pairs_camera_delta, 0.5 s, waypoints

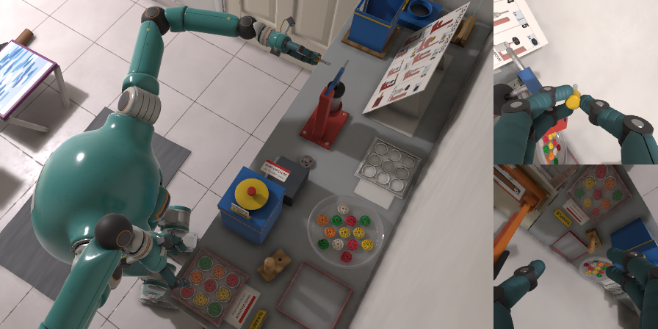R -152 235 1065, 44 45 78, -27 -76 59, 70, tips 0 -44 146, 12 43 146, -12 43 146. L 204 -324 1388, 86 45 -23, -27 2 -96, 5, tips 0 11 144, 12 -11 146, -12 -10 146. Base. Camera 1440, -2 -44 -90

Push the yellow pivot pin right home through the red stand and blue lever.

R: position x=+0 y=+0 z=+0 grip=+1 thumb thumb_x=+0 thumb_y=+0 thumb_z=+0 index index_x=+0 index_y=+0 index_z=+0 middle middle_x=+0 middle_y=+0 middle_z=+0 | L: position x=+0 y=+0 z=+0 rotation rx=+0.0 ry=+0.0 rz=+0.0 grip=-5 thumb thumb_x=+0 thumb_y=-26 thumb_z=-14 index index_x=+0 index_y=+22 index_z=-11 middle middle_x=+0 middle_y=+22 middle_z=-12 | base forward=-23 left=-44 turn_left=-0.4
